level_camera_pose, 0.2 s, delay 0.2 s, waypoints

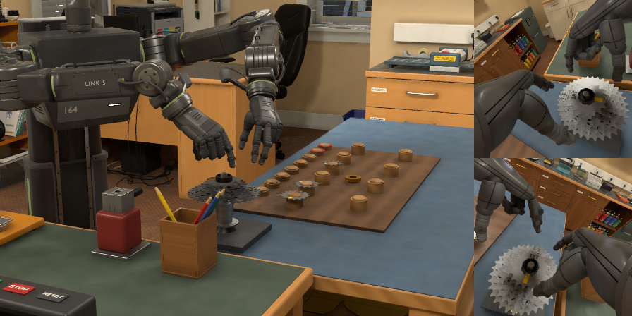R -47 384 1423, 17 94 29, 81 3 -58, 48, tips 12 -2 105, 12 80 105, 5 37 62, -8 34 55, -18 32 50. L 24 384 1477, -28 96 -5, -34 -5 94, 81, tips 12 10 103, 20 -86 105, 5 -90 105, -8 -34 55, -18 -33 50. Base. Camera 557, 0 26 97, 100 1 0
R488596606517594529581503442048t500500500i500500500m500500500r500500500l500500500 L506596619472596495466495594081t500500500i500500500m500500500r500500500l500500500 B500500500

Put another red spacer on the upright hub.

R489596606517594529581503442048i500499500r500500499 Li500497498m500501500l501500499 B498512574
